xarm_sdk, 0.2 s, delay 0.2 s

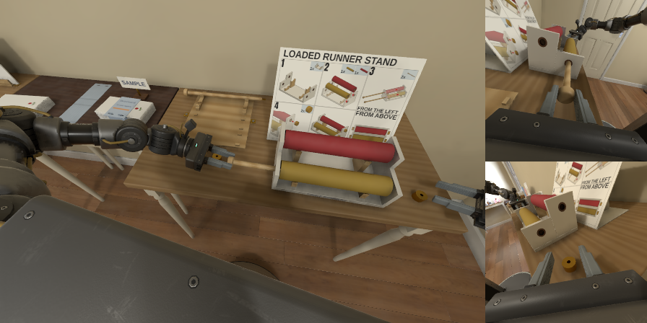R 516 -426 52, 34 89 -29, 93 -36 0, 48. L 435 169 54, 12 -96 -26, -99 -12 0, 30. Base. Camera 120 22 526, 56 18 -81, 31 -95 0
right.set_servo_cartesian([515.6, -426.2, 51.7, 179.6, -73.0, 69.4])
right.set_gripper_position(374)
left.set_servo_cartesian([435.0, 168.7, 53.6, -179.0, -75.1, -83.9])
left.set_gripper_position(234)
base.move(0.0, 0.0, 0.0)

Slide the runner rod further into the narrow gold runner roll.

right.set_servo_cartesian([515.6, -426.1, 51.7, 179.5, -73.0, 69.6])
left.set_servo_cartesian([438.3, 144.5, 53.5, -179.0, -75.3, -83.9])
left.set_gripper_position(0)
